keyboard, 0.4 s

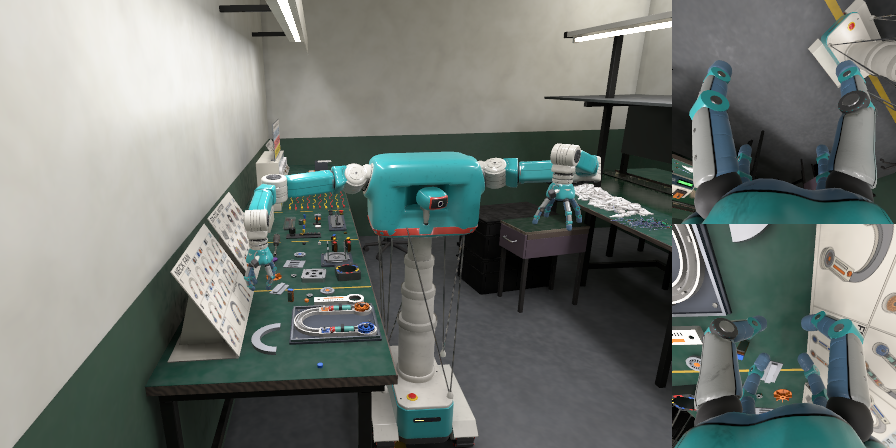R -254 614 1349, 0 100 0, -72 0 69, 53, tips 0 -33 123, 34 0 123, 0 33 123, -33 0 123. L 713 444 1423, 0 100 0, -100 0 -4, 126, tips 0 73 123, 73 0 123, 0 -73 123, -73 0 123. Base. Camera 1516, -1 30 96, 100 2 0

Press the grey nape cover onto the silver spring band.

R> w1 x1 L> w1 B 35 0 0.0
